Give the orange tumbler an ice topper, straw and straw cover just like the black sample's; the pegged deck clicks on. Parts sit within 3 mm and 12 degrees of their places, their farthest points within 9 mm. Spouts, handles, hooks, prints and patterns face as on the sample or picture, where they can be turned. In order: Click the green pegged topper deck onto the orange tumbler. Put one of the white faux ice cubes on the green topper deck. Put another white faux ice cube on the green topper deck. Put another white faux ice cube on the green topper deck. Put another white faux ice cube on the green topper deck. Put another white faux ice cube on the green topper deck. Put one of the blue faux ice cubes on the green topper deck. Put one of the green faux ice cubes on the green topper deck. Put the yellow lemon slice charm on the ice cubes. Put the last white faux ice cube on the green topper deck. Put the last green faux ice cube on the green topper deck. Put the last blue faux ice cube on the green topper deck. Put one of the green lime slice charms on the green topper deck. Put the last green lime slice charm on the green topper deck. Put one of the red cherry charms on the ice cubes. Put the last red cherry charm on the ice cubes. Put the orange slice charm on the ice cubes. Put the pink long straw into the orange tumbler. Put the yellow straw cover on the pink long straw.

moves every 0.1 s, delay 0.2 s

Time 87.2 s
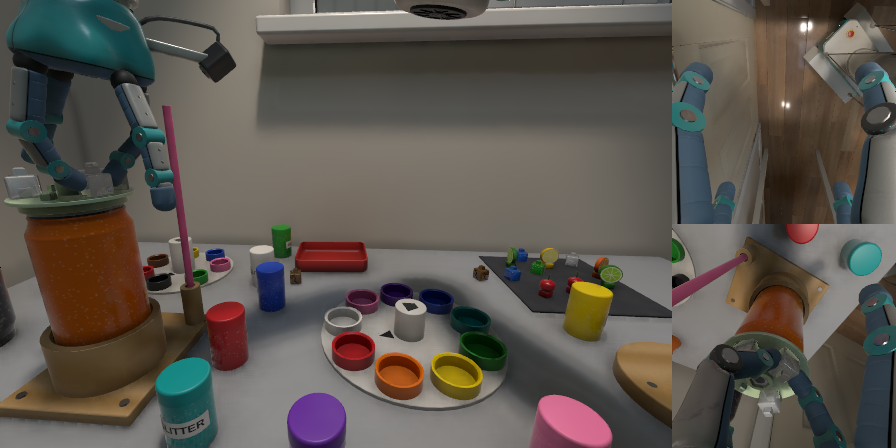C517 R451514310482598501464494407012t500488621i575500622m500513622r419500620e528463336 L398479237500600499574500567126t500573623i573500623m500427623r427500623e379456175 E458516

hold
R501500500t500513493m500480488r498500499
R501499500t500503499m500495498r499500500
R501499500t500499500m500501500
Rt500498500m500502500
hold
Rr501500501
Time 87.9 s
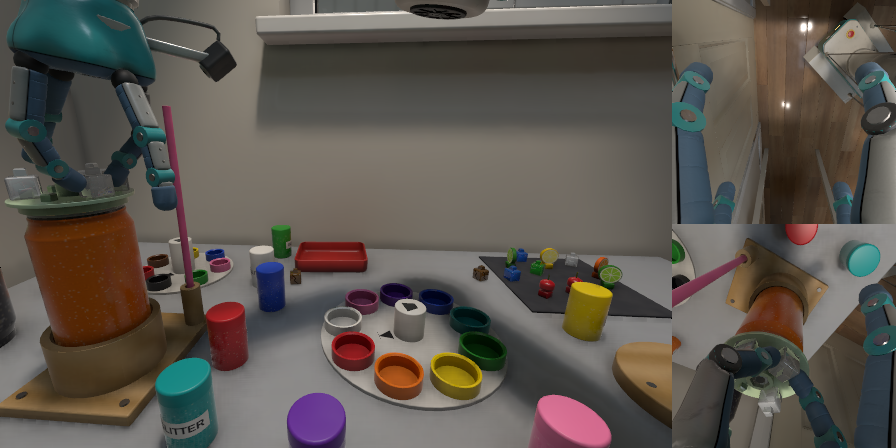C517 R451514310482598501464494407015t500487622i575500622m500515623r418500620e528463336 L398479237500600499574500567126t500573623i573500623m500427623r427500623e379455175 E458516

Rt500499500i503500499m500501500r499500499
hold
R501496499i502500499
R501492499r497500498
R500487499i502500499r494500497
R500482499t500498501i510500494m500501500r492500495
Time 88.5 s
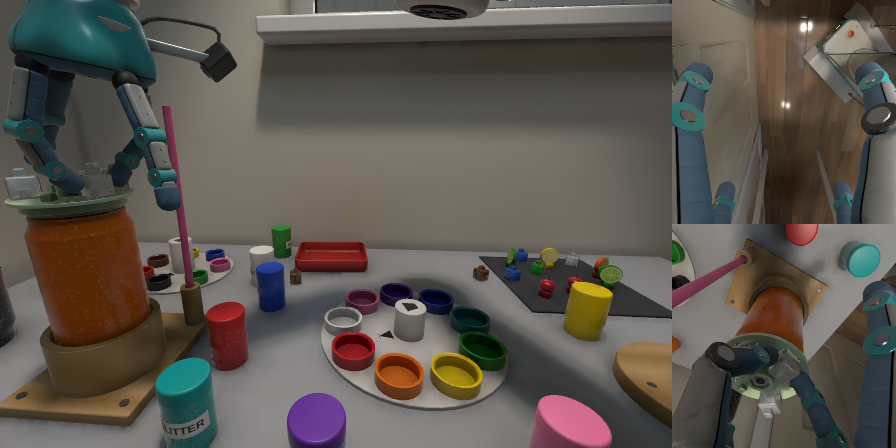C517 R451514310482598501464494407019t500485622i578500621m500517623r421500621e528463336 L398479237500600499574500567126t500573623i573500623m500427623r427500623e379455175 E458516

R500481499i511500493r489500492
R501485499t500497501i511500493r493500495
R501491499t500498501i511500492m500501501r491500493
Rr492500494
Ri506500495
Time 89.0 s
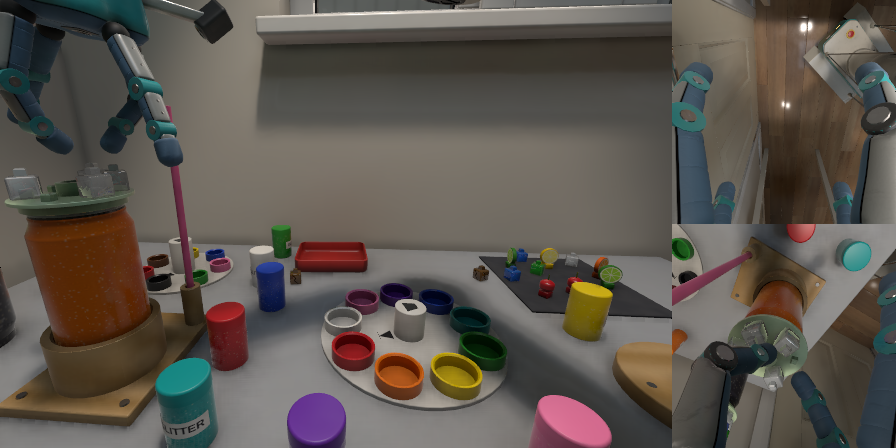C517 R451506310482598501464494407021t500483622i587500615m500518623r412500615e528460335 L398479237500600499574500567126t500573623i573500623m500427623r427500623e379455175 E458516

hold
Rr498500498
R504498500t500498500m500502500
R509497501500500499500r498500498
R519496502
